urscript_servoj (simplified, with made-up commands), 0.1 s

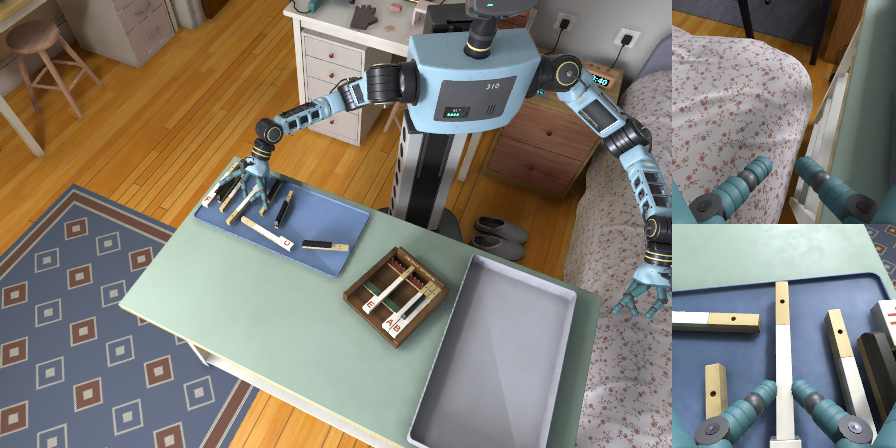R joints -46 5 71 107 65 -53 60, 136 -658 46, 55 -42 -72, -61 -80 0, 112, tips 19 -88 118, 19 88 118, -19 12 132, -19 -12 132. L joints 38 51 -35 79 -121 48 -90, 663 366 125, 70 -15 -69, -20 -98 0, 112, tips 19 88 119, 19 -88 119, -19 -17 132, -19 17 131. Torso joints 736. Base. Camera 1061 -457 1254, -55 5 -83, 9 100 0
right: servoj([-0.8004, 0.0954, 1.2468, 1.8732, 1.1312, -0.9255, 1.0481])
right: rq_move(0)
right: set_thumb([0.019, -0.088, 0.118])
right: set_index([0.019, 0.088, 0.118])
right: set_middle([-0.019, 0.012, 0.132])
right: set_ring([-0.019, -0.012, 0.132])
left: servoj([0.6699, 0.8851, -0.6061, 1.3751, -2.1142, 0.8322, -1.5695])
left: rq_move(0)
left: set_thumb([0.019, 0.088, 0.119])
left: set_index([0.019, -0.088, 0.119])
left: set_middle([-0.019, -0.017, 0.132])
left: set_ring([-0.019, 0.017, 0.131])
set_torso([0.736])
set_base([0.000, 0.000, 0.0000])

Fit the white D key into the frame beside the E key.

right: servoj([-0.8550, 0.1188, 1.3051, 1.9667, 1.1970, -1.0150, 1.0704])
right: set_index([0.019, 0.089, 0.118])
right: set_middle([-0.019, -0.002, 0.127])
right: set_ring([-0.019, 0.003, 0.126])
left: set_middle([-0.019, -0.017, 0.131])
